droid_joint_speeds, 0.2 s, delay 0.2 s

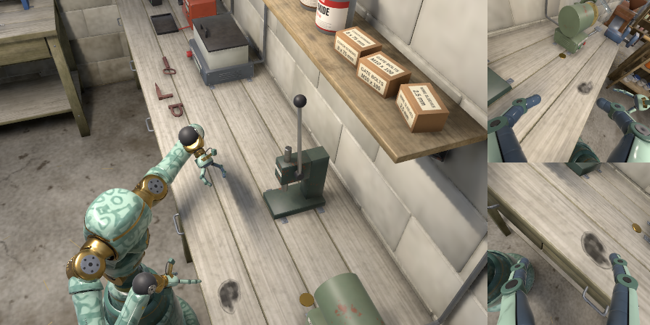R joints 60 47 -34 144 81 -78 78, 316 -33 100, 29 70 -65, 93 -6 36, 83, tips 0 -50 96, 0 49 97. L joints 62 91 7 134 -70 82 -43, 291 230 273, 77 -32 -55, -23 -94 24, 56, tips 0 34 90, 0 -33 90. Torso joints 284. Camera 786 -581 1321, -31 63 -71, 90 44 0

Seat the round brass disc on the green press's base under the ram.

[0.00, 0.00, 0.00, 0.00, 0.00, 0.00, 0.00, 0.00, 0.000, 0.000, 0.000, 0.000, 0.000, 0.000, 0.04, -0.11, -0.03, -0.02, 0.00, 0.04, -0.01, 0.66, 0.000, -0.039, -0.005, 0.000, 0.059, -0.015, 0.000]
